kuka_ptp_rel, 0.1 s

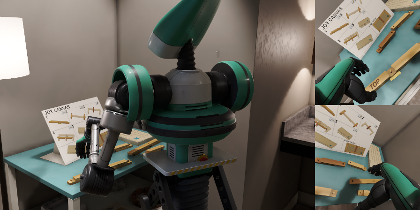R joints 39 8 -40 101 6 -96 41, 517 -16 203, 0 0 -100, 100 0 0, 96, tips 15 -12 123, 21 106 124, 4 106 125, -13 107 122, -28 104 102. L joints -7 22 -4 126 7 -79 25, 415 250 99, 0 0 -100, -99 -16 0, 57, tips 15 -13 124, 21 -84 126, 4 -85 125, -12 -85 122, -28 -87 109. Torso joints 343. Base. Camera -935 573 676, 87 -43 -23, -44 -90 1

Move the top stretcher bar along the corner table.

L: PTP_REL {A1 1.15, A2 -1.08, A3 -1.40, A4 -2.02, A5 -1.51, A6 0.63, A7 0.82}
L: GRIP(59.7)
L: SET_thumb({thumb_x 1.0, thumb_y -0.5, thumb_z -0.1})
L: SET_index({index_x 0.0, index_y 1.0, index_z -1.0})
